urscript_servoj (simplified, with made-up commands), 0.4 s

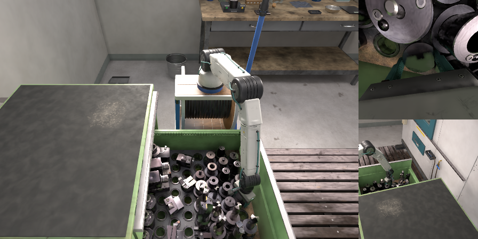R joints -12 72 82 0 26 -108, 866 110 20, 0 0 -100, -87 -50 0, 74. Camera 1404 -226 1185, -71 0 -71, 0 100 0
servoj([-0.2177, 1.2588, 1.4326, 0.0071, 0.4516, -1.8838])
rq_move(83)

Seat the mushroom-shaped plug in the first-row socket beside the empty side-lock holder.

servoj([-0.2177, 1.2661, 1.4247, 0.0063, 0.4529, -1.8826])
rq_move(107)
